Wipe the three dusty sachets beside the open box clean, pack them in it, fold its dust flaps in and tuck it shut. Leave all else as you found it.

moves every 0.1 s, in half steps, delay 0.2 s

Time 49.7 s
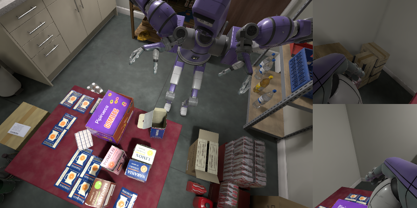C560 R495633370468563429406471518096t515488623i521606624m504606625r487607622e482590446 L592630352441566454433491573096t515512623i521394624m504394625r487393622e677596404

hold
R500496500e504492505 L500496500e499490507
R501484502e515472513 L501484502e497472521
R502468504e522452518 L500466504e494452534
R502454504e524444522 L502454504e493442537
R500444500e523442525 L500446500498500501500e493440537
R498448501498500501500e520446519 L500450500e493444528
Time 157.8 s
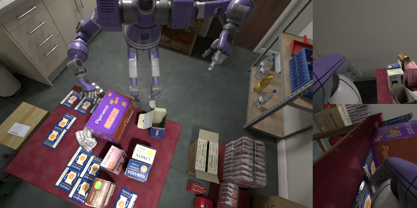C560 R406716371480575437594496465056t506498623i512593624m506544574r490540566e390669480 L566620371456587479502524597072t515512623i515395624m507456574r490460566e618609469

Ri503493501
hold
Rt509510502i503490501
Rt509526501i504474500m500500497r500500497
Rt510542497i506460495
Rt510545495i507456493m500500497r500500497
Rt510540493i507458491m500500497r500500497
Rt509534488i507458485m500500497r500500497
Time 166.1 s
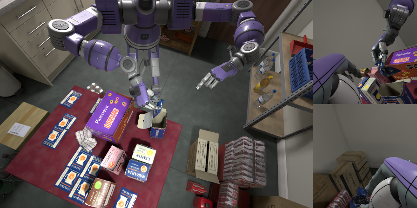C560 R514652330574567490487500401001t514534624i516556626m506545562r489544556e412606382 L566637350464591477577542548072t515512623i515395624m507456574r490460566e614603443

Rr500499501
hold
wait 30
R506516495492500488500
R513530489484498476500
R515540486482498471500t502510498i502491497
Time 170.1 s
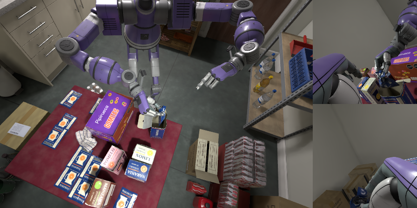C560 R518662326586547483487488402000t514535625i516555626m506544563r490543556e411627382 L566637350464591477577542548072t515512623i515395624m507456574r490460566e614603443

R507546501504500498500t501503499i500498499m500500502r500499502e517506494
R506542499508500498500t501490500i499513500m500498507r501497506e519504493
R506530499517500498500t501481500i499523500m500499510r500498506e514492493
R504512500523500498500t501498500i499508500m500499507r500498507e506486495
R503502501517500498500t500504499i499498499m500500505r500499506e499488498
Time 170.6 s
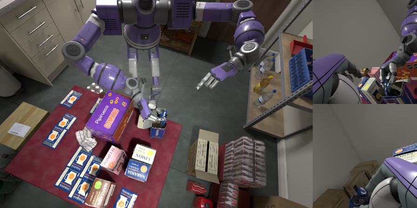C560 R520674326588545484487491401009t514529625i516562626m507544567r490541559e415630380 L566637351464591477577542549072t515512623i515395624m507456574r490460566e614603443

Rt500504499i499496499
Rt500494499i500505499r500500502
Rt501485499i501513499
Rt501479499i501519499
Rt501476498i501523498
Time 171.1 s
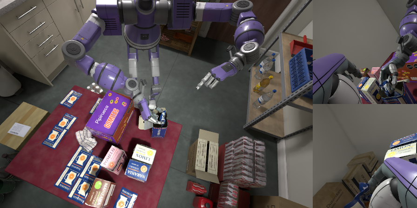C560 R521674326589545489487501401024t515520624i514575626m507543574r490540566e416628380 L566637350464591477577542548072t515512623i515395624m507456574r490460566e614603443

Rt501473497i501525497
Rt500487500i500513500
Rt500498501i500502501
Rt499505502i499495502
hold
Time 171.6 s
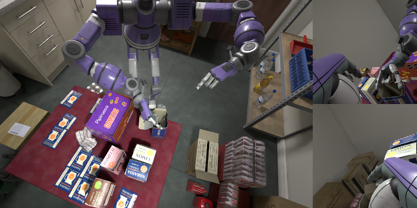C560 R521674326589545489487501401072t516488623i515606623m507543574r490540566e416628380 L566637351464591477577542548072t515512623i515395624m507456574r490460566e614603443

R500498500i500498501
R500484500t500501500e498498501
R500468500e490488503
R500460500e492480502
R500462500e496474500
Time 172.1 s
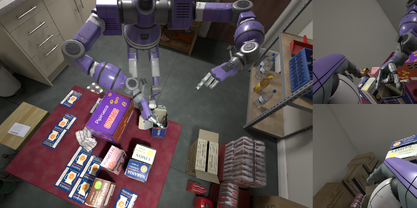C560 R521672326589545489487501401064t515493624i515601625m507543574r490540566e416628380 L566637350464591477577542548072t515512623i515395624m507456574r490460566e614603443

R500474500e496478500
Re500494500
hold
hold
hold
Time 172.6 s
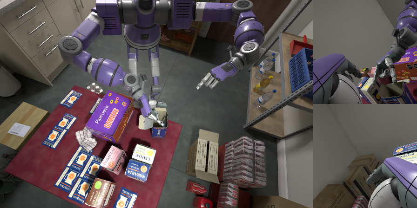C560 R521666326589545489487501401064t515493624i515600625m507543574r490540566e415624380 L566637351464591477577542548072t515512623i515395624m507456574r490460566e614603443

hold
R501498502
hold
hold
hold
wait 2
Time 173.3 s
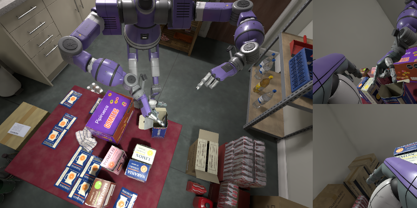C560 R521666327589545489487501401064t515493624i515600625m507543574r490540566e415624380 L566637351464591477577542548072t515512623i515395624m507456574r490460566e614603443

hold
hold
hold
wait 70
R457490476491506513500t500503500i500497500
R415482452480510527500t500505501i500497501r500500499
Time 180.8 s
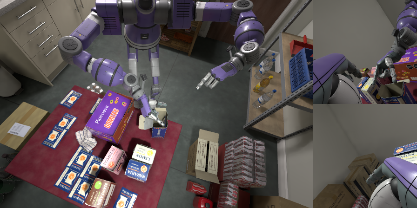C560 R521666327589545489487501401064t515493624i515600625m507543574r490540566e415624380 L566637351464591477577542548072t515512623i515395624m507456574r490460566e614603443

R390474442476514534500t500502500i500501500
R390476446477514535500t500502500i500499500
R390474451479514535500t500508501i500491501m500500499r500500499
R390476455481512534500t500499500i500499500m500500501r500500501
R383474461483512535500t500504501i500502500m499500500r500501500
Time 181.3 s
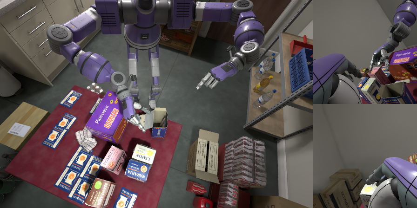C560 R498661314573562471480480404058t515497625i515596626m507543574r490540565e406614384 L566637351464591477577542548072t515512623i515395624m507456574r490460566e614603443

R382474468486514536500t500495499i500511497m500500501r500500501
R386476475488514535500t500499500i500507498
R385476478490514536500t500506500i500497500m500500498r500500499
R385476482492512535500t500498500i500499500m499500500r501500500
R381474488494512534500t500503500i500495501m500500499r500500499e471466541
